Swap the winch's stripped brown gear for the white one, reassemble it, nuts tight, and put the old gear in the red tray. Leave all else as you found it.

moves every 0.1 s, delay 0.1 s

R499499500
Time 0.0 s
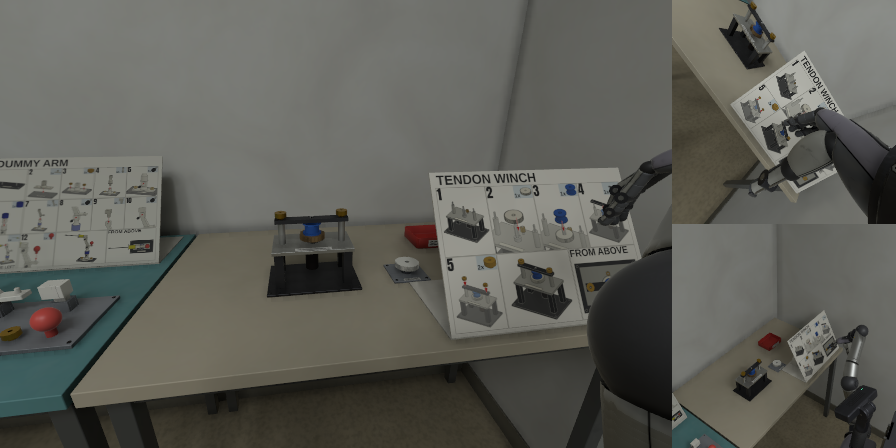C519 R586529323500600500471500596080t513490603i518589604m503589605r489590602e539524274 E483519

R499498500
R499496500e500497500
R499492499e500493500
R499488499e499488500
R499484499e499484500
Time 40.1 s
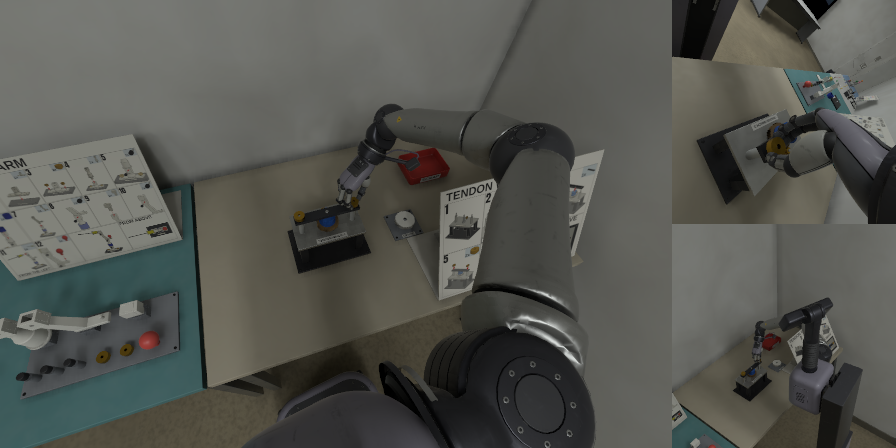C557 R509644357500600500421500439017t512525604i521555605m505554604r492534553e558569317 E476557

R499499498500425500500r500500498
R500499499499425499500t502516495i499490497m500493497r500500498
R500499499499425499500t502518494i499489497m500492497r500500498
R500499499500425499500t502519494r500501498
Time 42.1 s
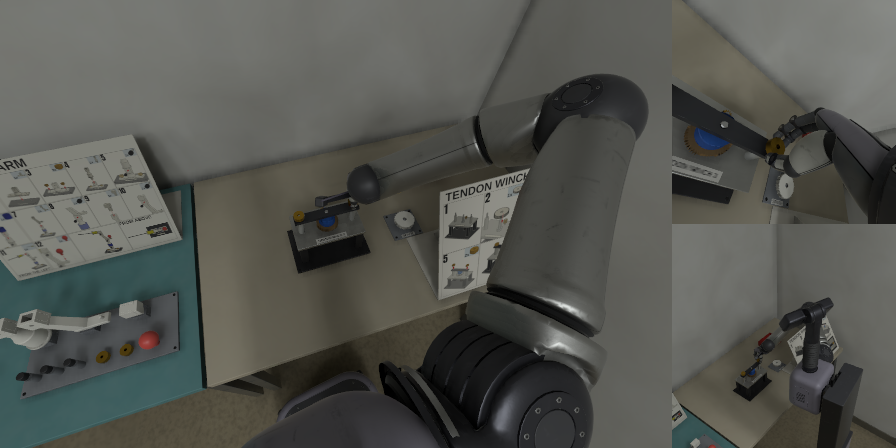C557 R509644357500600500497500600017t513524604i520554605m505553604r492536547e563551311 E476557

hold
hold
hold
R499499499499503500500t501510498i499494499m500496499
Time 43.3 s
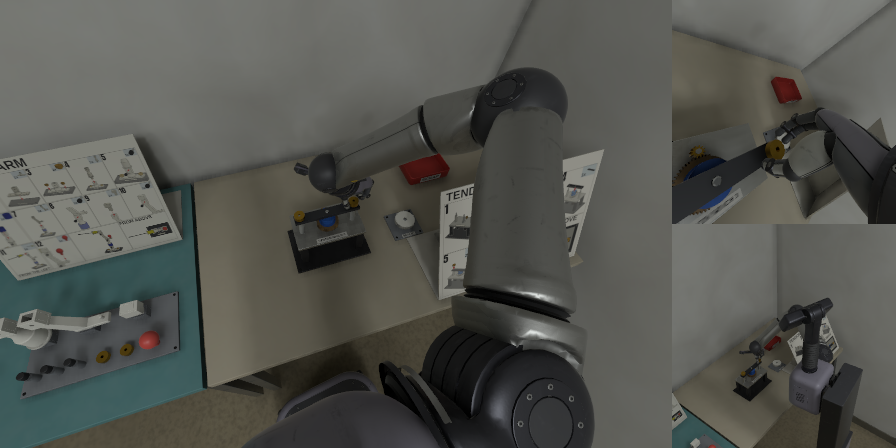C557 R510643357499600499578501563036t513515604i521563605m505563605r492535549e548553318 E476557

R498499497500573499500r500499504
R498499497499573499500r500499504
R498499498499573499500r500499503
R499499498499573499500
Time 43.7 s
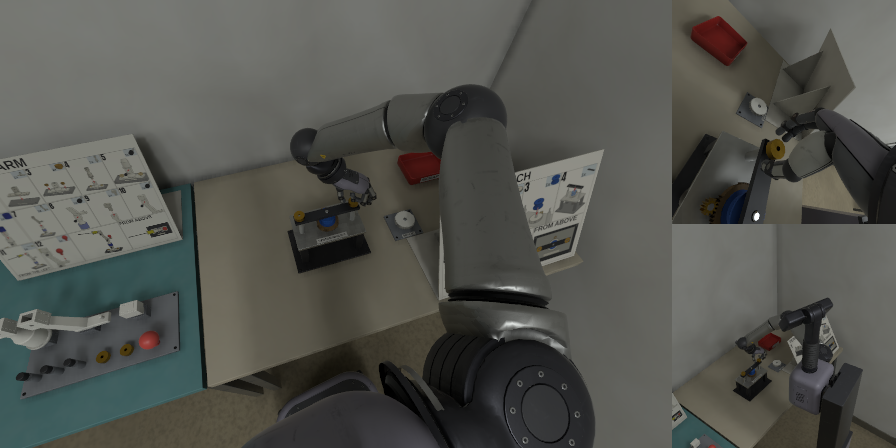C557 R510643357499600499599500486038t512514604i521564605m506564605r492534554e537559321 E476557

R499499498499573499500
R499499498500573499500
R499499499500573499500
R500499499500573499500
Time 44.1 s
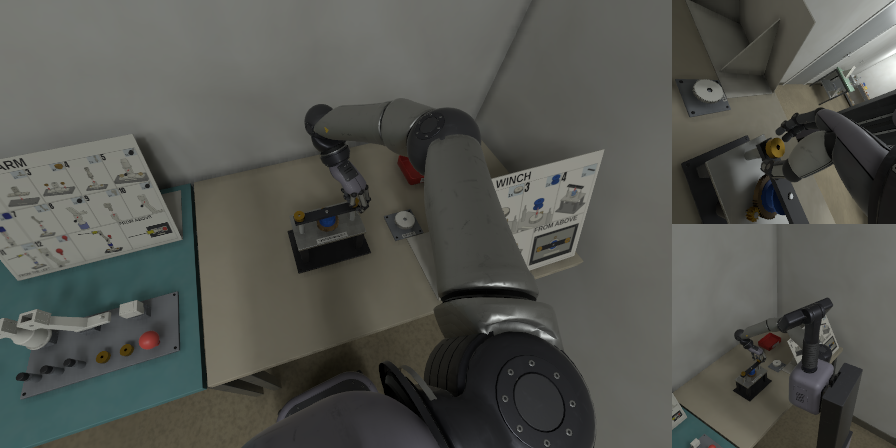C557 R509643357500600499557499418038t512514604i521564605m506565605r492534555e533568322 E476557

R500499499500573499500
R500499499499573499500
R500499499499574499500
R500499499499574500500
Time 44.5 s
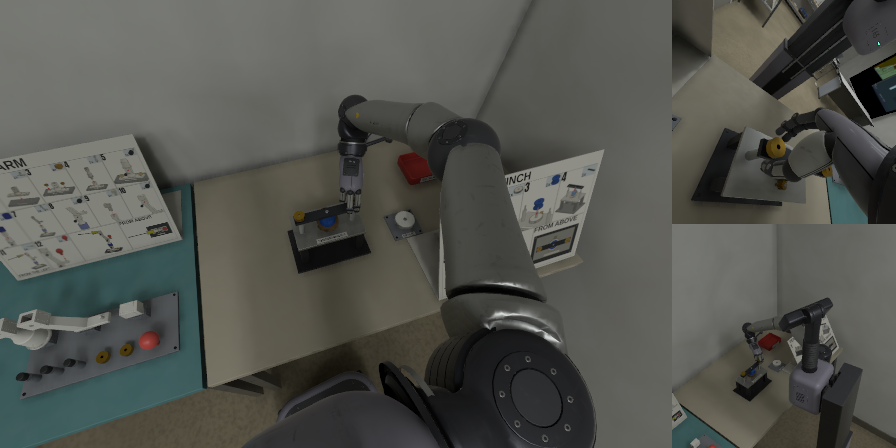C557 R509644357500600499480499402038t512514604i521564605m506565605r492534555e541571322 E476557

R500498499500574500500
R499498498500574500500
R499498497500571500500
R498498497501558501500
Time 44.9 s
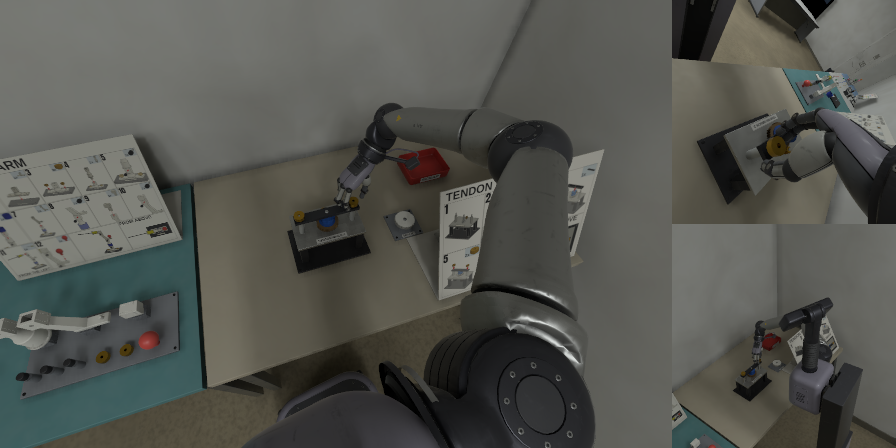C557 R509644357501600499414500448038t512514604i521564605m506565605r492534555e559568317 E476557

R498499497501542501500
R498499498501524501500
hold
hold
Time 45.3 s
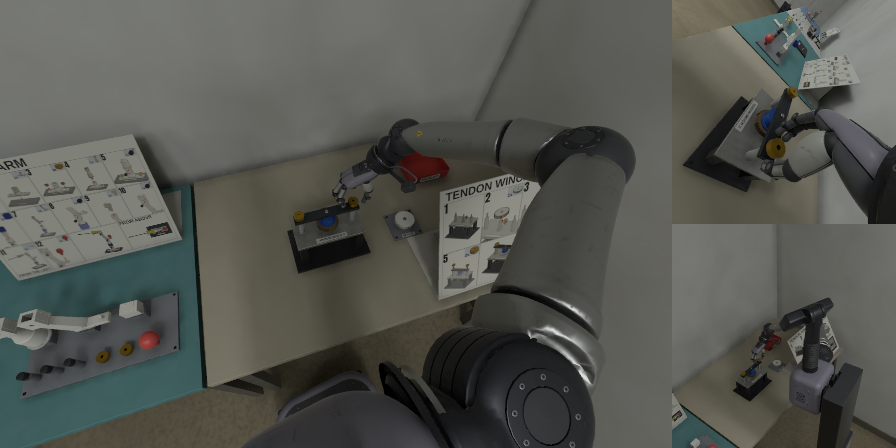C557 R509644357500600499400500492038t512514604i521564605m506565605r492534555e571565310 E476557

hold
hold
R499499499500498500500t500504500i499495500m500496500
R499499499500497500500t500512500i499488500m500488500
R499499499500495500500t500512500
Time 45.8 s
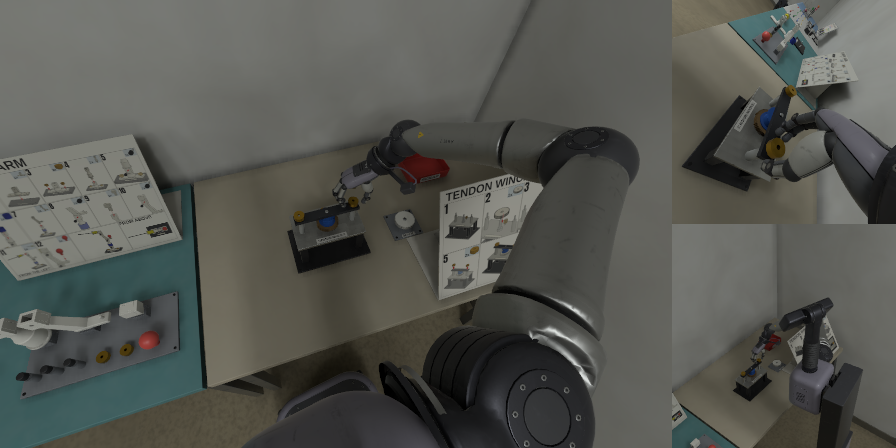C557 R509644357500600499400500493034t512515604i520562606m506563605r492534555e572565310 E476557

R500499499501494500500t500510500i500494500m500495500
R500499499501493500500t500500499
R500500499500489500500t501507498i499494498m500497498r500500499
R500500499500471499500t501515495i499490497m499492497r500500497
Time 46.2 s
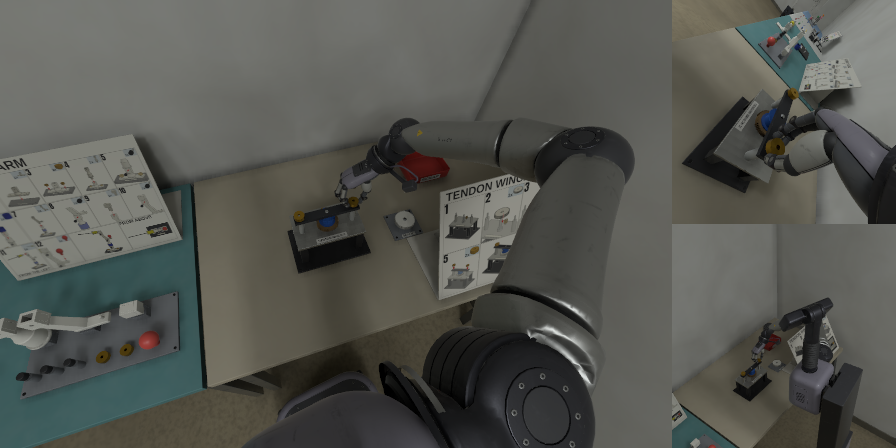C557 R509643357499600500401499486021t513522605i520556606m506556605r492534555e571565310 E476557

R500500499500451499500t502520493i498487496m499489496
R500499499500435499500t501513496i499491497m500493498
R499499499500428500500r500500498
R499499499500426500500t501513496i498490497m500493497r500500498
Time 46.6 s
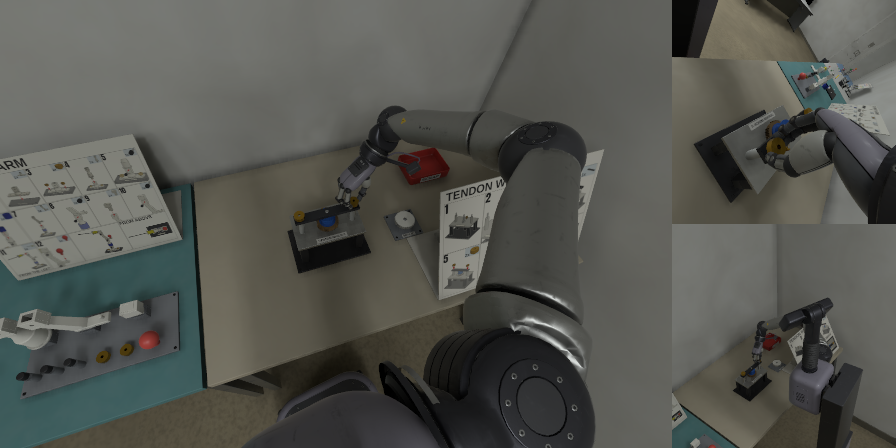C557 R509644357501600500421501439018t513524604i520555606m505555605r492534553e562568316 E476557

R499499499499425500500t501516495i498489496m500491496r500500498
R499499499499425500500t501518494i498488496r500500498
R499499499499425500500r500500498
R500499499500426500500r500500498
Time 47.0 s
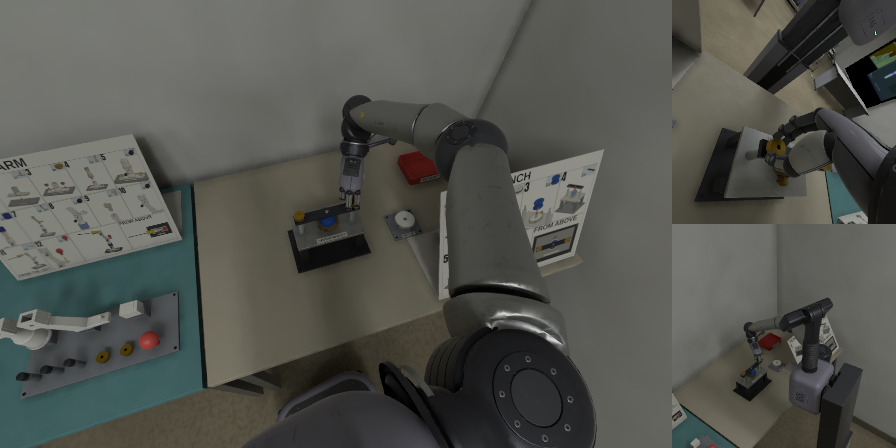C557 R509644357500600500492500400017t513524604i520554605m505554604r492534550e543571321 E476557

R500499499500425500500r500501498
R500499499500425499500
R500499499500425499500t501516495i498490497m500493498
R500499499500425499500t501518494i498489497m500492497r500501499
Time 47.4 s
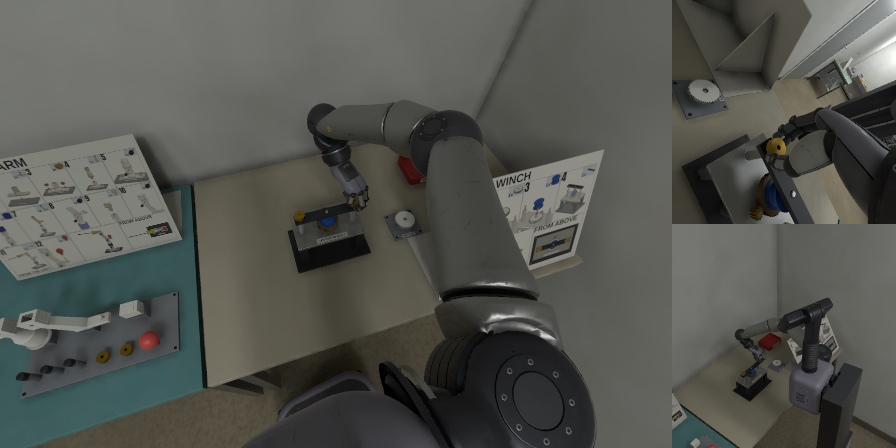C557 R510644357500600500568500427017t513524604i520554605m505554604r492535548e534569322 E476557

R500499499500425500500
R500499499500425500500
R500499499500425500500r500501499
R499499499500425500500
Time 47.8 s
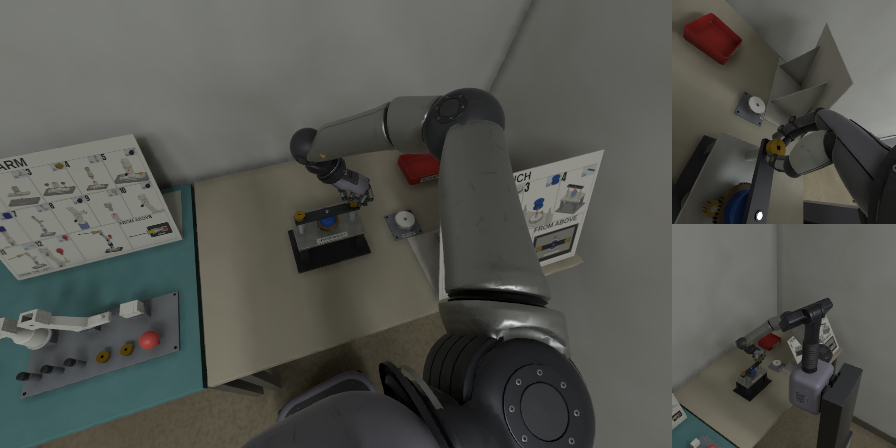C557 R510644357500600500600500502017t512524604i521553605m505554604r492535547e537560321 E476557

R499499499500426500500
R499499499500426500500
R499499499500426500500
R500500499500425500500
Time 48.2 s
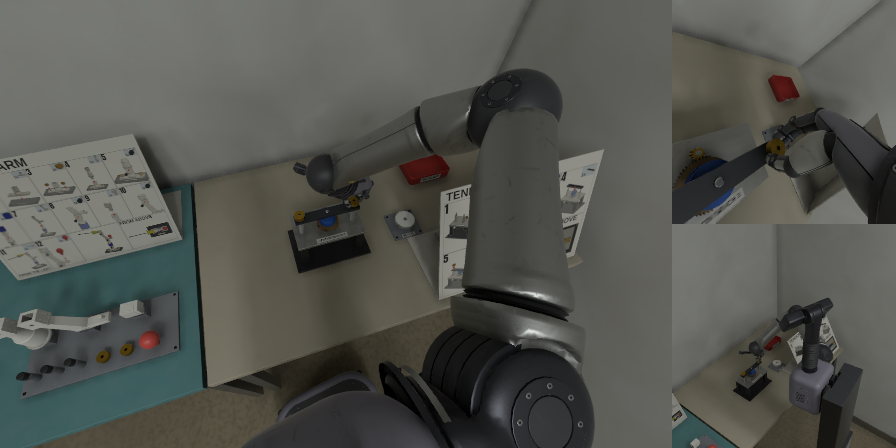C557 R509644357500600500573500568017t512523604i521553605m505554604r492536546e547553318 E476557

R500500498500429500500
R500499498501448500500e539500483
R500500498501471500500
hold
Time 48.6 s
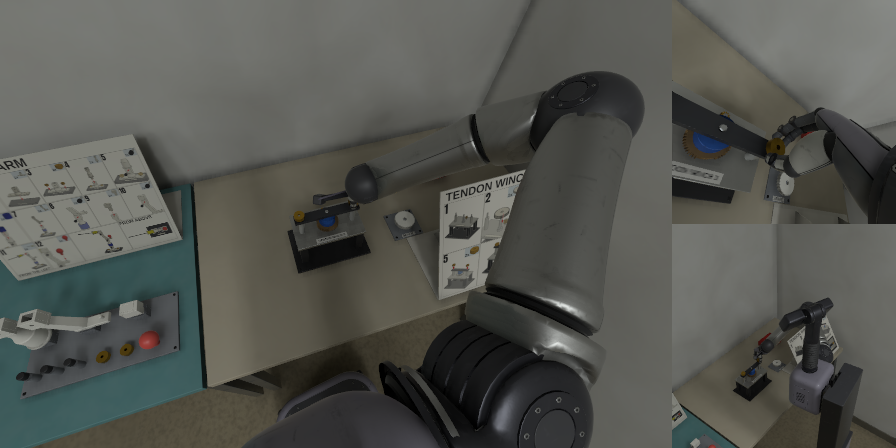C557 R509643357500600500505500600017t513524604i521553606m505554604r492536546e562550312 E476557

R499500499500497500500
hold
hold
hold
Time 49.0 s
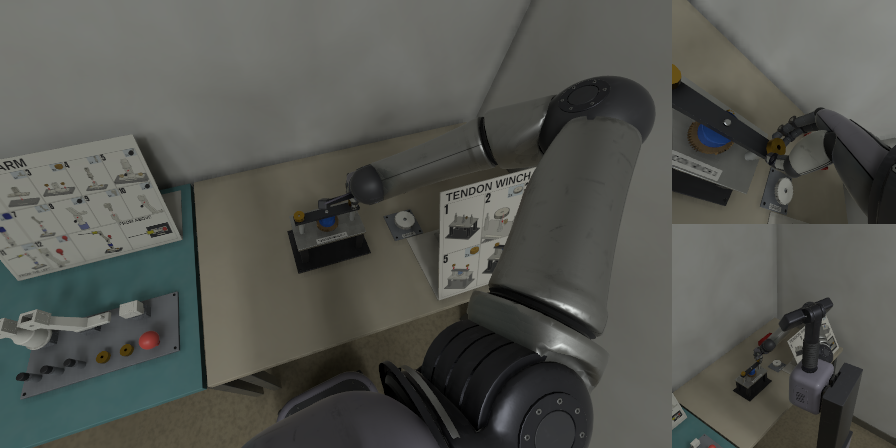C557 R509644357500600500494500600017t512524604i521553606m505554605r492536546e564551311 E476557

R500499500499505500500t501509497i498494498m500496498
R500498500498511501500t501500500i500499500m500499500
R500498500498529501500t500498500i500501500m500501500
R500498500499548500500t500497500i500503500m500503500
R500499500500562499500t500497500i500504500m500504500
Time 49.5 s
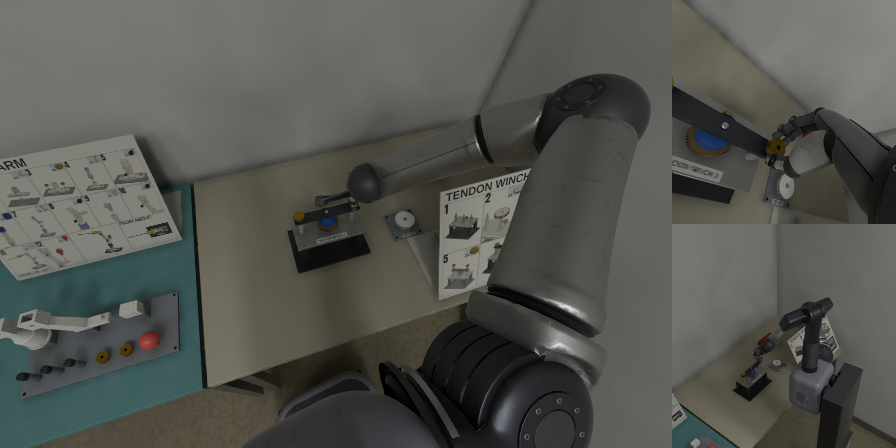C557 R509643357499600499504501600020t512522604i521555606m505555605r492536546e562550312 E476557

R499499499500568499500t500493500i500510499m500508500r500499502
R499499499500570499500t501491500i499509499r500498505e455513516
R499499499500570499500t501493500r500498506
R499499498500570498500t501498500i499502500m500502500r500498505
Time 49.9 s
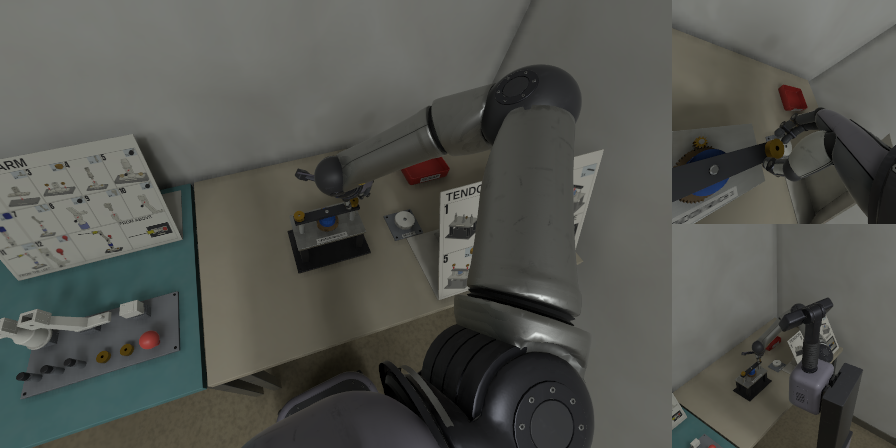C557 R510643357499600499568502573034t512516604i521563605m505562605r492535548e548552317 E476557

R498499498499570498500r500500504
R498499497499570499500r500500503
R498499498499570499500
R499499498500570499500
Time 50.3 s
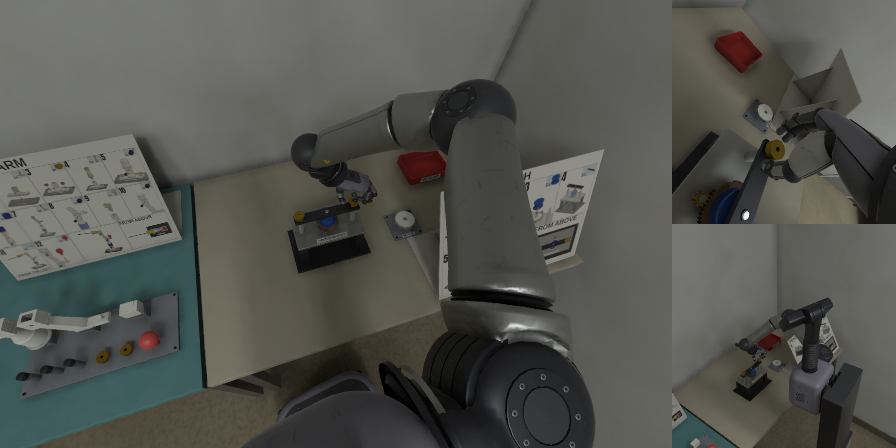C557 R510643357500600499600500503038t513514604i520565605m505564605r492534554e537558321 E476557

R499499498500570499500
R499499498500570499500
R499499498500569499500
R499499499500569499500
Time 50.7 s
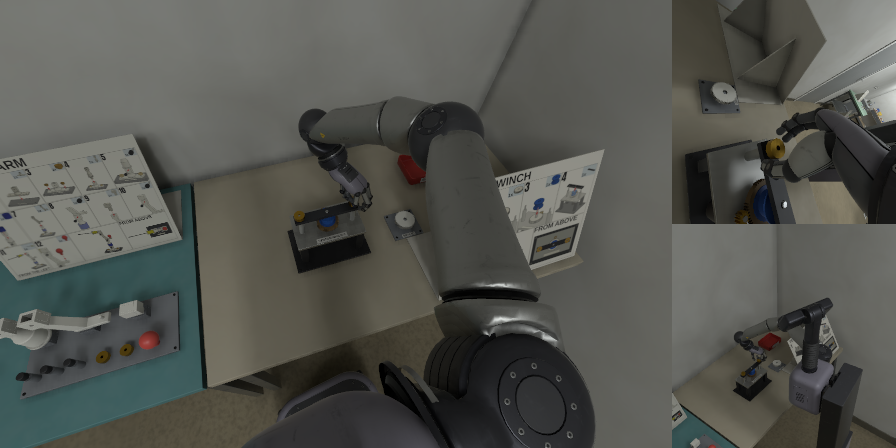C557 R510643357500600499573499432038t513514604i520565605m505564605r492534555e533566322 E476557

R500499499499569499500
R500499499499570500500
R500499499500570500500
R500499499500570499500
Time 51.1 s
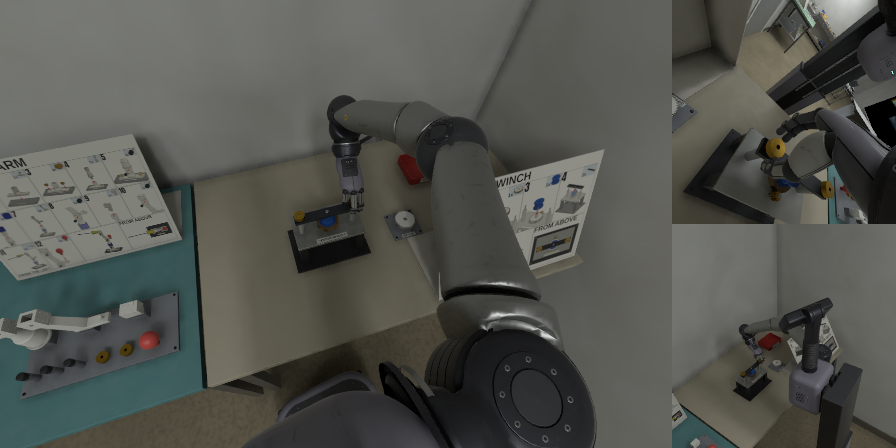C557 R509643357500600499505499400038t513514604i520565605m505564605r492534555e538571322 E476557

R500499498500568499500
R499499498500556500500e550497486
R499499498501541501500
R498498498501523501500
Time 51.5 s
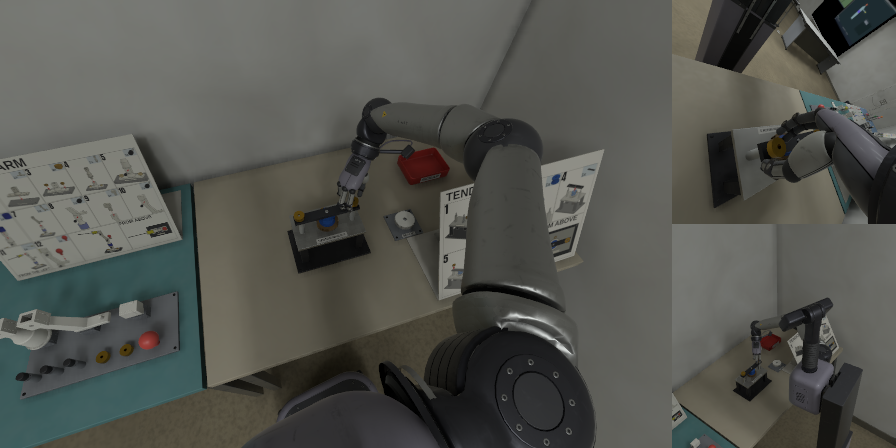C557 R509644357501600499436500424038t513514604i520565605m505564605r492534555e554569319 E476557

hold
R499499499
R499500499500501500500
hold
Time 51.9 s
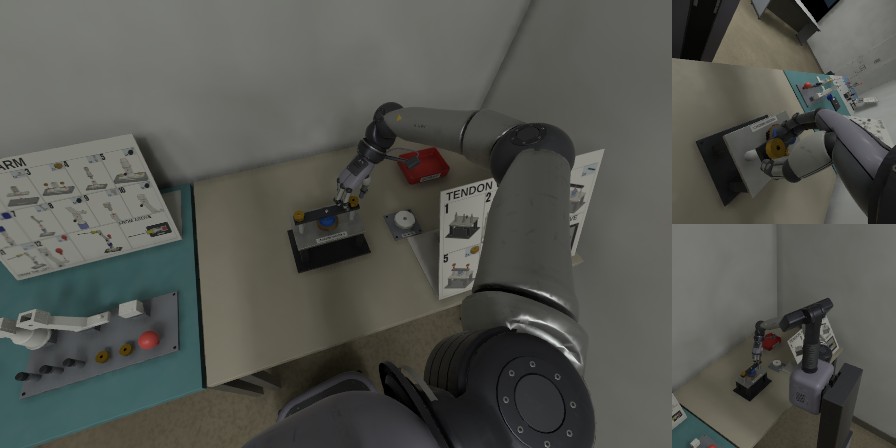C557 R509643357500600500422500438038t513514604i520565605m505564605r492534555e560569316 E476557

hold
hold
R500499499500498500500t500508500i500492500m500492500
R500499499500496500500t500511500i500488500m500489500
R500499499500495500500t500511500i500488500m500489500
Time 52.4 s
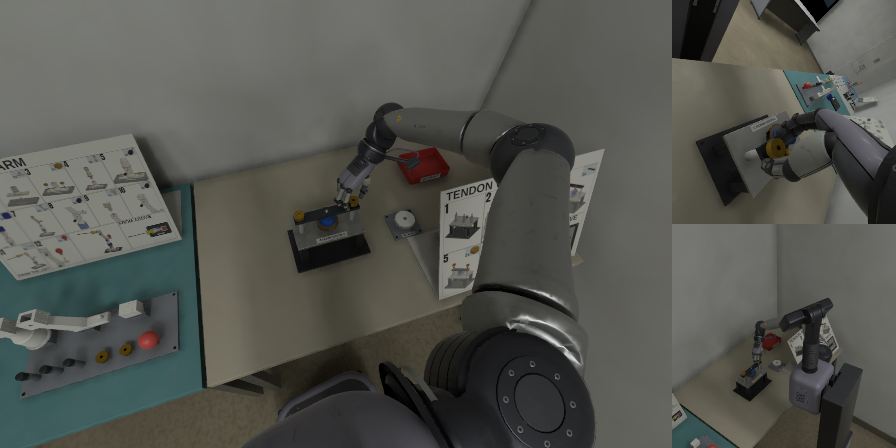C557 R509643357500600499422499438031t513517604i520561605m505561605r492534555e560569316 E476557

R499499499501495500500t500502500i500499500m500499500
R499499499501494499500t500508498i499498499m500498499r500500499
R500499499500489500500t501516495i499494498m500494497r500500497
R500499499500473500500t501519493i499491497m500491496
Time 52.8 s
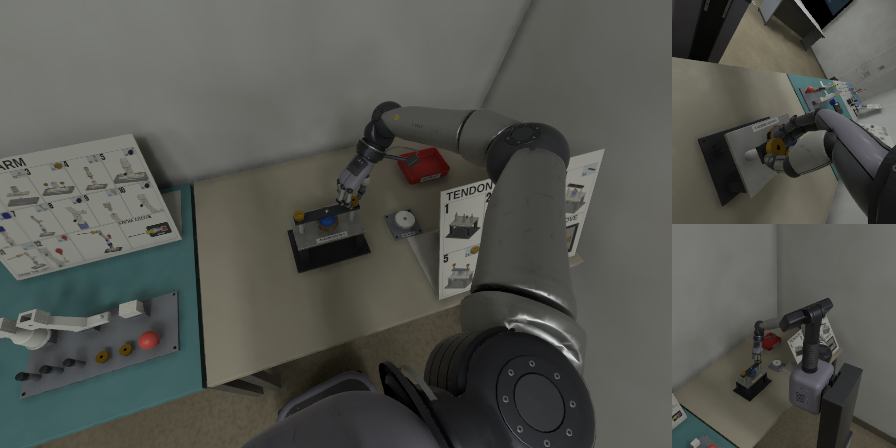C557 R509643357500600500426500433020t513523604i520556605m505556605r492534555e559569317 E476557

R499499499500454500500t501517494
R499499499500440499500t501518494i499489497m500490496r500500498
R499499498500433499500r500500498
R499499498500431499500r500500498
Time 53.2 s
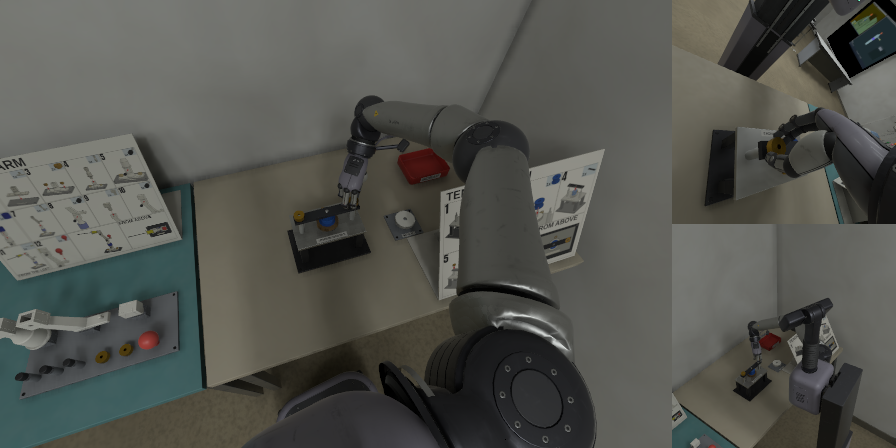C557 R509643357500600500466500406018t513524604i521555605m505555604r492534551e549571320 E476557

R500499498500431500500
R500499499500431500500t502519494i498491497m500491497r500500498
R500499499500431500500
R500499499500430499500t501516495i498493498m500493498r500501498
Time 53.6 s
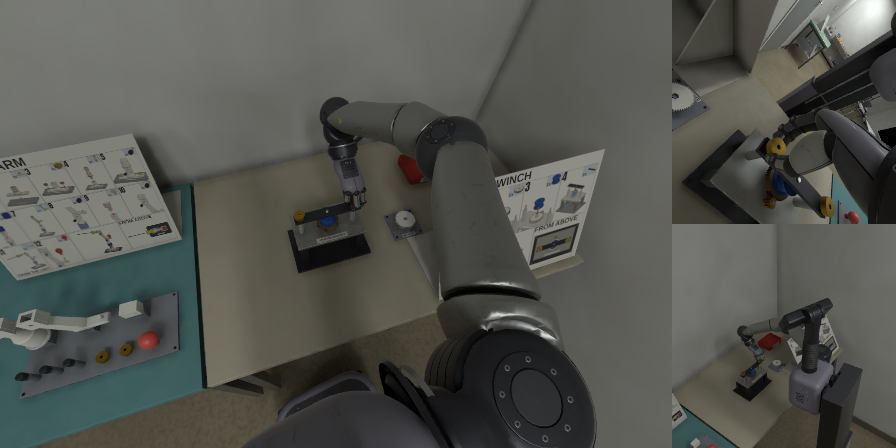C557 R509643357499600500541500409017t513524604i521554605m505554604r492534549e537571322 E476557

R500499499500430499500t501513496i498494498m500495498
R500499499500430499500t501515496i498493498m500494498
R500499499500431500500t501518494i499492497m500493497r500501499
R500499499500431500500t501520493i499490497m499492496
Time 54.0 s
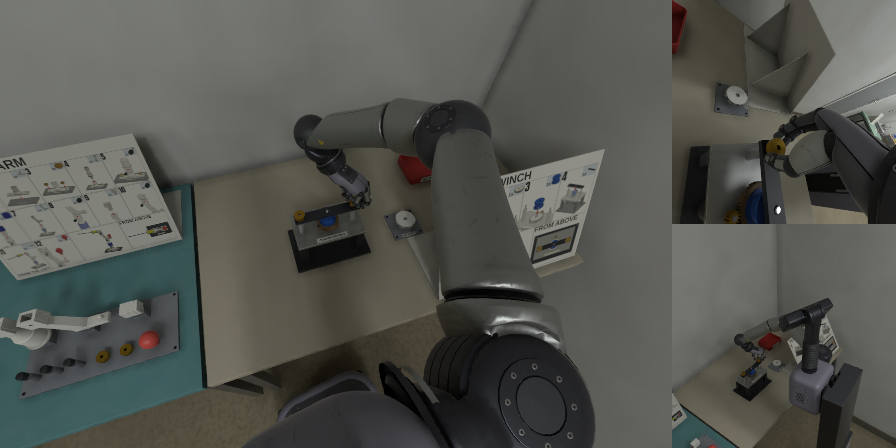C557 R510643357500600500593500464018t513523604i520555605m505554605r492535548e535565322 E476557

R500499499500431500500m499492497
R499499499500431500500r499501499
R499499499500431500500t502520493i498491497
R500499499500431500500e541485488
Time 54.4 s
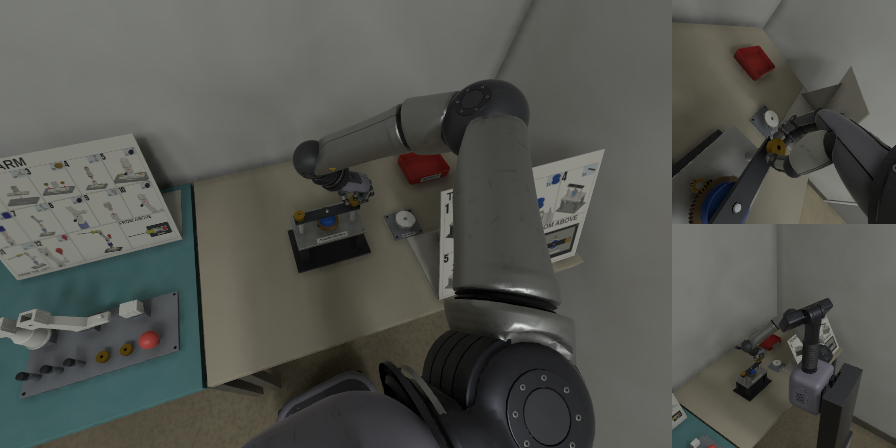C557 R510643357500600500592500539017t512524604i520554605m504554604r491536547e542557320 E476557

R500499499500431500500
R500499499500431500500
R500498499500434500500
R500494498501449500500
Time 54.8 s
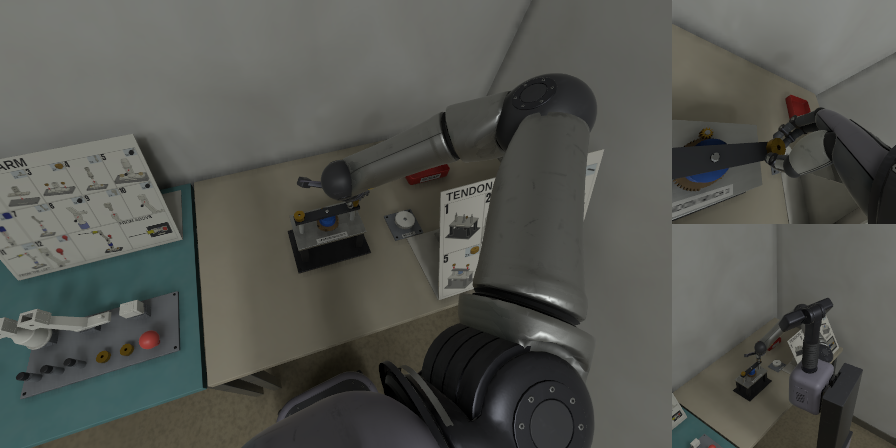C557 R509643357500600499539501592017t513524604i520554605m504553604r491536546e555553316 E476557

R499490499501466500500
R499486499501480500500
R499485500500487500500
R499488499t501512496i499493498m501495498
